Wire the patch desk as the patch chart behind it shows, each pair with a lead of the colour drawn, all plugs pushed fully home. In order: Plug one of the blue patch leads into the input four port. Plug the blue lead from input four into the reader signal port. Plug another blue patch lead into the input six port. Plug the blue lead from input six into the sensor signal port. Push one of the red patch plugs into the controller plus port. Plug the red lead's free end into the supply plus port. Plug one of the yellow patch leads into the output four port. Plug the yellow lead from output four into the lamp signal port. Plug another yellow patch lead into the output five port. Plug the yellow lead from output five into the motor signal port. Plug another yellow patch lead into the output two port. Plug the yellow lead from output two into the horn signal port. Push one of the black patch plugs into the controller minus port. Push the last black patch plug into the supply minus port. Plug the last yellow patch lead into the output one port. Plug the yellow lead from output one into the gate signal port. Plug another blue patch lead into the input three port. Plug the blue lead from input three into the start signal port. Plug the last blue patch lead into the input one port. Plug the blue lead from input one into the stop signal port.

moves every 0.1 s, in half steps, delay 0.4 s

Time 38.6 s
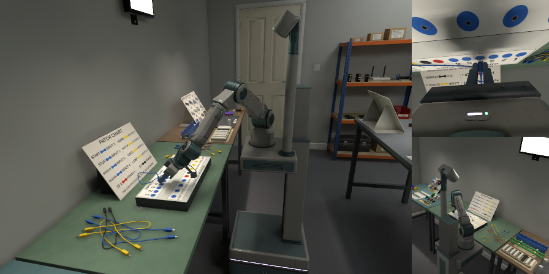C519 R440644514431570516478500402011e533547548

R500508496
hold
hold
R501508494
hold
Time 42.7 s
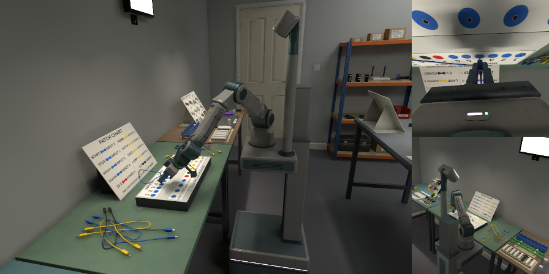C519 R440644514431570519479506402011e533548547

R505522498
R504524500
hold
hold
R505516498
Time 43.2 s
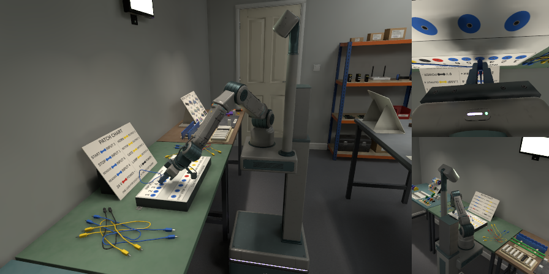C519 R440645514430569518479505402011e533549546

hold
R498500499500500500500
hold
hold
hold
R500500500500500500500
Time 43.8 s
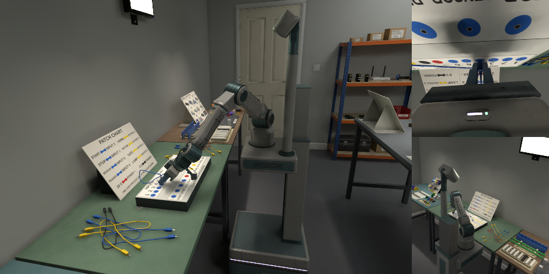C519 R440646514430569518479505402011e534550546

hold
hold
hold
R500500500500500500514
R500500500500500500510
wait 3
R504502500
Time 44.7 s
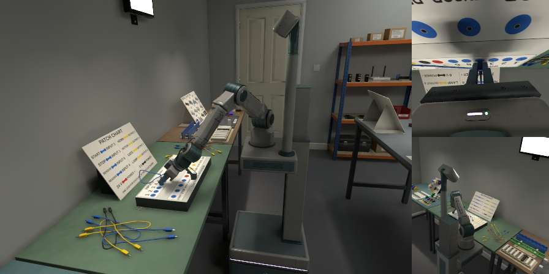C519 R440646514430569518479505402025e533549546

R510500498501500498500
R514488496
R514472496
R518458496
R520450497500500500506
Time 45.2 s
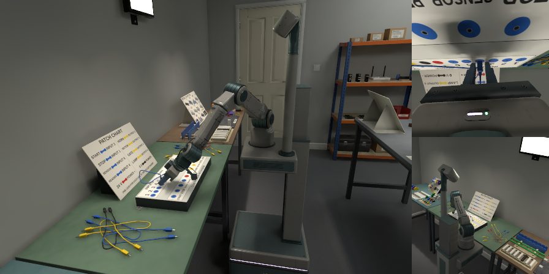C519 R441646514431570518479505402021e534549546

R514452496
R504454500499500497500
R504454518499494486500
R511454535494484472500
R518466552492476460500
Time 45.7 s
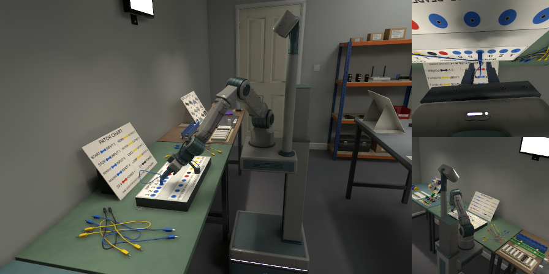C519 R445636512431570518479505402027e537542549

R519482558495472450500
R521494559498468444500
R521502559498468443500
R523506560501468442500
R523508560506468442500
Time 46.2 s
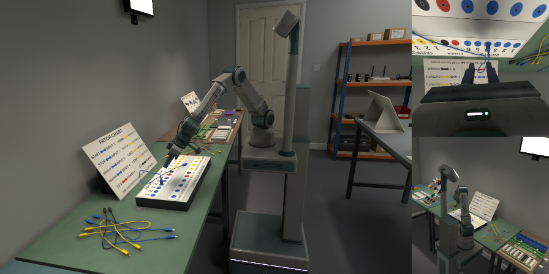C519 R448626522451587506496505400027e531529571

R522510561510468442500
R524512562513468441500
R525512560516468443500
R525512560522468446500
R525514560525470448500
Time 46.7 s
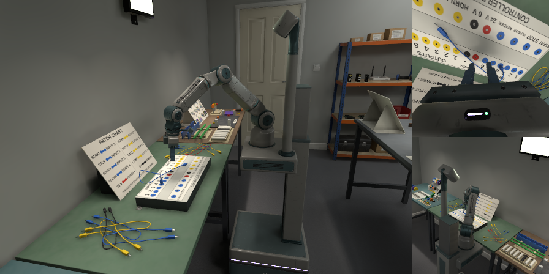C519 R454627538500600503528502404027e515534590

R523518560529470450500
R521524559530470455500
R521528554530472459500
R518536543524482472500
R512542529513490484500
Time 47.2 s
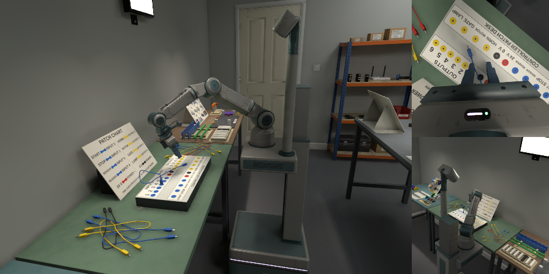C519 R460630554543586527554500416027e502551588

R507538517505496494500
R502530505
R500522500
R500514500
R500508500
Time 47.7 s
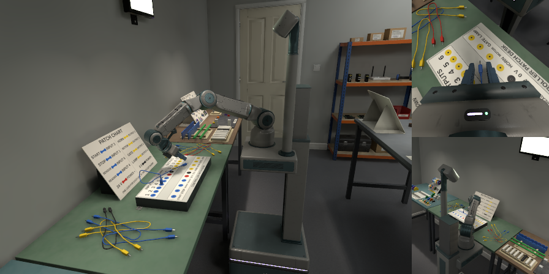C519 R464639564555569548566499425027e497564583

hold
hold
hold
R502500501
R502504501500498500500
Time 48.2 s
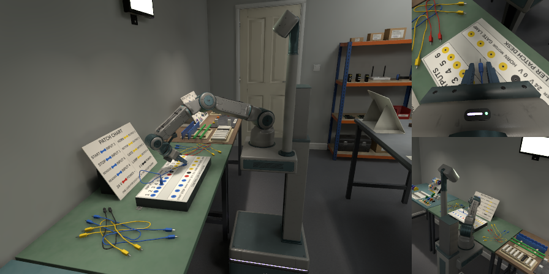C519 R464643563555569548566500425027e496566583

R502506501
R502510501
R502512501
R500512500
R500510500
R500510500
R499512502
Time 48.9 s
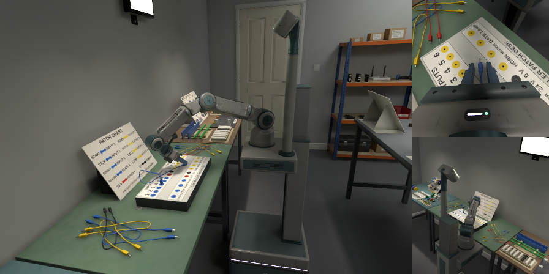C519 R464645564554569548567500426027e496566583

R500512500e495510506
R500500500e500500500
hold
hold
hold
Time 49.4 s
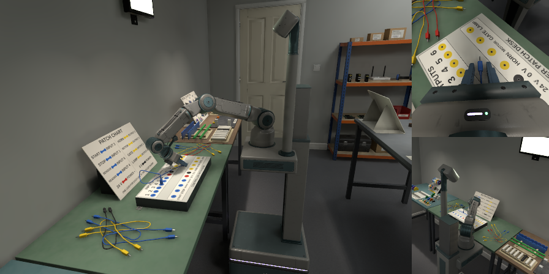C519 R464647564554569548567500426027e495568583

hold
hold
R502500501500500500473
hold
hold
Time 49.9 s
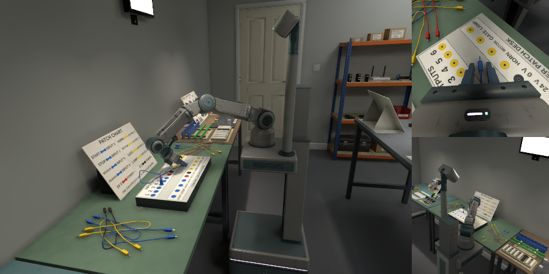C519 R464647564554569548567500426027e496568583

hold
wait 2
R500492500
R500484500
R500470500499502502500
R500460500498502504500
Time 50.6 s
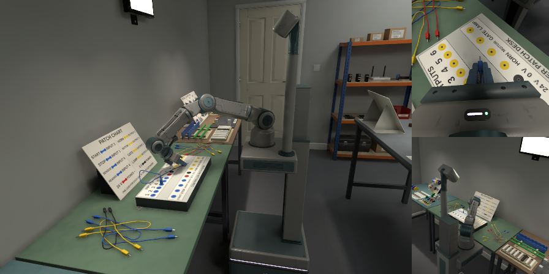C519 R465647564554569548567500426011e496568583

R500454500495504506500
R500452500490508511500
R499448502484516518500
R501440503479522527500
R500430500476528537500
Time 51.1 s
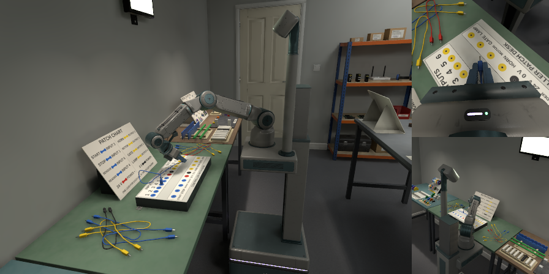C519 R465639563553571546566500424011e498561584

R501426494472532544500
R500432478473534547500
R502442458477534549500
R504462437479534552500
R506478424483534554500
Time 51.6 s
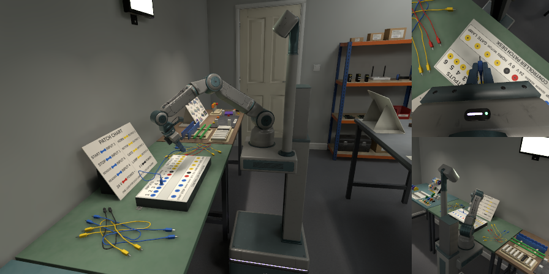C519 R464622563536591520548500412011e510536597

R505492421487534554500
R503502420492534554500
R505510421495532556500
R506514424498532555500
R507526427501532555500
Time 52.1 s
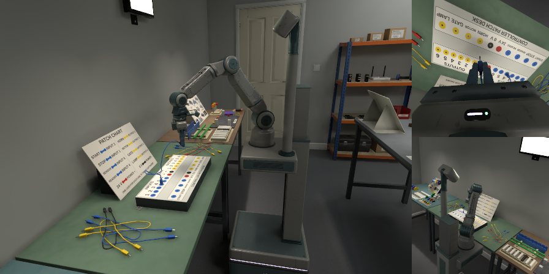C519 R466614547491600499517500401011e533518597

R504536432503532554500
R503554443505526546500e518542392
R502570458506518535500
R498572478505510521500
R500564491
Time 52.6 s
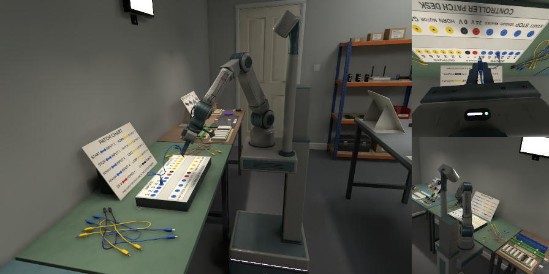C519 R467619527446584507486500401011e546518576

R500550500
R499538502
R500524500
R502514501
R502506501
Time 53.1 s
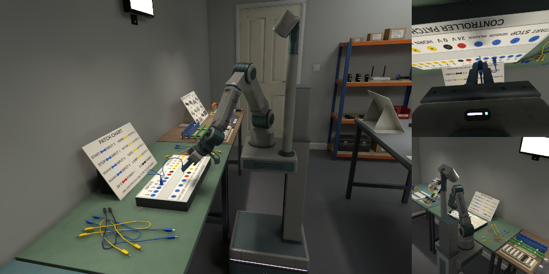C519 R467636521433573515478500403011e545529559

hold
hold
R499500502
hold
R499504502
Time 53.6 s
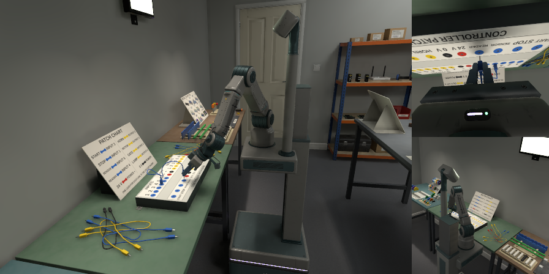C519 R467640521433573515478500402011e545531557

R499508502
R499510502
R499510502
R499510502
R500510500
R500512500
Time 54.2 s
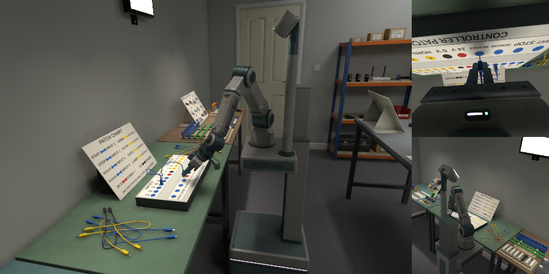C519 R467641522433573515478500403011e544532556

R502512501
R502514501
R502516501
R502516501
R500518500
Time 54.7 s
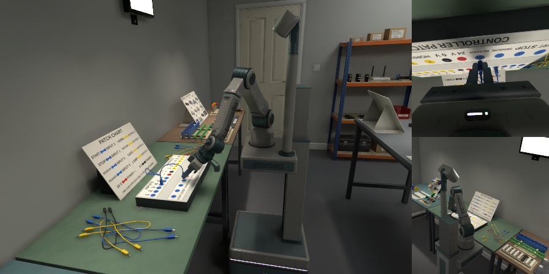C519 R467644522433573515478500403011e544533555

R500522500
R500520500
R500524500
R498502499500500500500
R500502500499500497500
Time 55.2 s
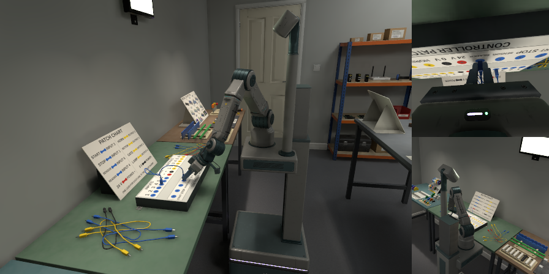C519 R467646522432572515478500403011e544535553

hold
hold
hold
hold
R500502500499500497515
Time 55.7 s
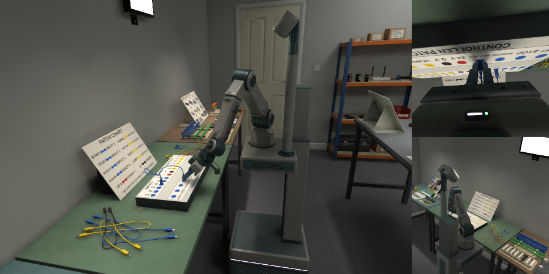C519 R467646522432572515478500403011e544535553

R500502500499500497510
R500502500499500497500
hold
hold
R502494501
R504486500
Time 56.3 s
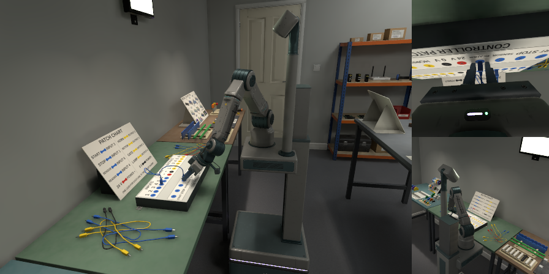C519 R467646522433573515478500403021e544535553

R510476498
R513468498
R517458498
R517450498500500500506
R512448499497500501500
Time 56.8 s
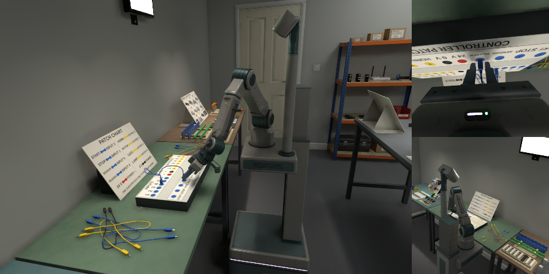C519 R468643521433573515477500403021e544533554

R502450505494504503500
R492452532488510501500
R486456561485516499500
R480470585476526494500
R479488595469534490500
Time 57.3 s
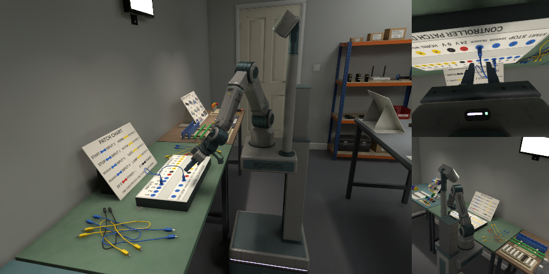C519 R471631521433573514477497403027e549525561

R477500599462542487500
R478504597456546486500
R479504595452548488500
R480504594453550491500
R480504594455550495500
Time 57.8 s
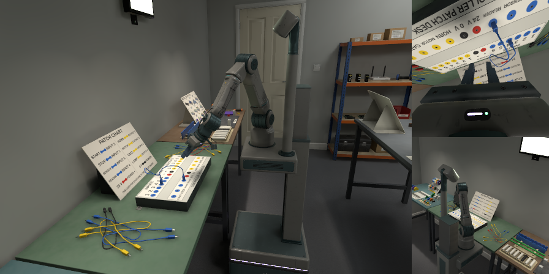C519 R466625543441580512451477416027e549517577

R478504593457550496500
R479504591456552497500
R480504594455552499500
R480504594458552503500
R480504594459554505500
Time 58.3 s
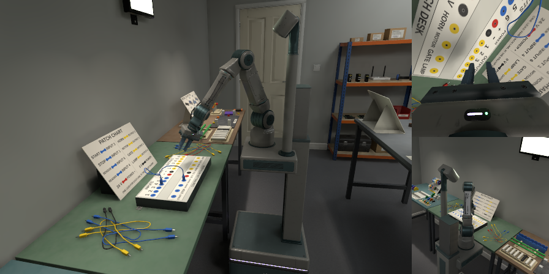C519 R461626568450587500420454462027e547512592

R480506589461552506500
R480506589462550507500
R481506587464550508500
R481504587465550511500
R481504592466552514500e487506543
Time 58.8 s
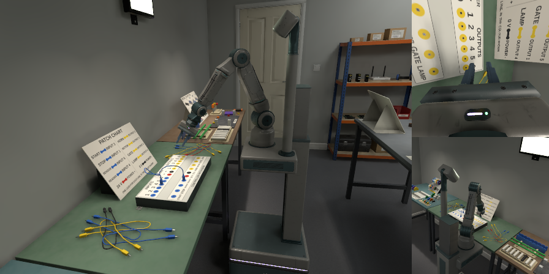C519 R455627593446583492418449524027e544511607

R480504598465554515500e485510537
R478506597466554518500e481512540
R478506602466554521500e481516553
R478506606466554523500e481520567
R477506608467554523500e482526574
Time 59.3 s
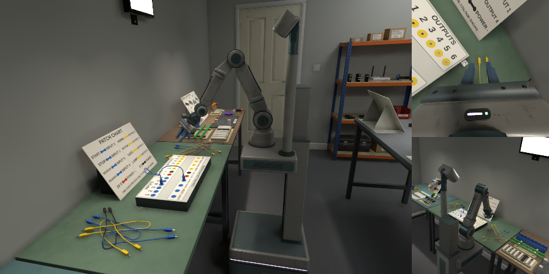C519 R450628617433574495448458574027e540513620

R476512610469554524500e479536584
R476524610471554525500e476548598
R480552598474546520500e468568608
R485580576478536511500e460582601
R492590541486522501500e460578576
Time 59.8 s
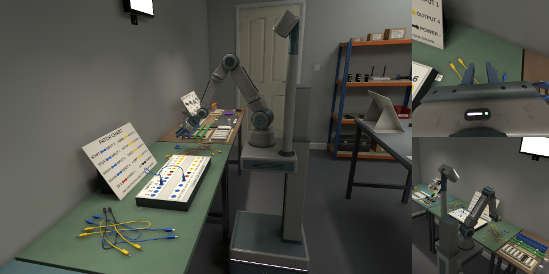C519 R444630646420560511500481598027e535520639

R497584514491510495500e467570559
R500560500494504495500e478550538
R501538498
R501516498499500497500
hold
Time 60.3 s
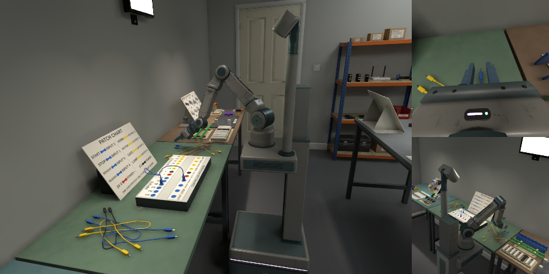C519 R440650662421557524529499596027e525539662

hold
R500500500
hold
R501504498
R502508496
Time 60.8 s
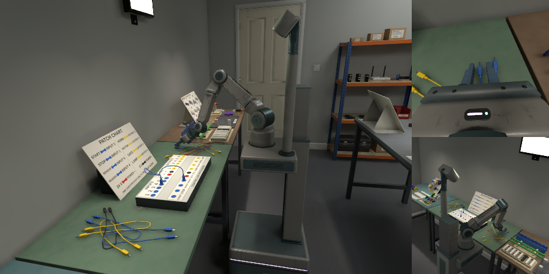C519 R440655662423559524530500596027e524543664

R502510496
R501510498
R501512498
R500512500
R500512500
R500510500
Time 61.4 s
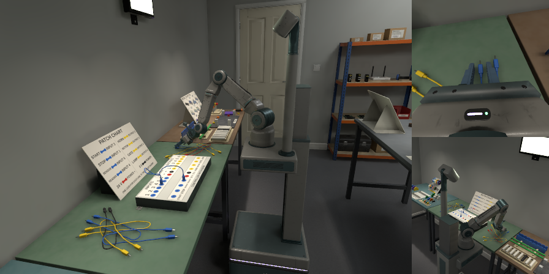C519 R441657661423559524530500596027e523544665

R500512500
R500512500
R500500500
hold
hold
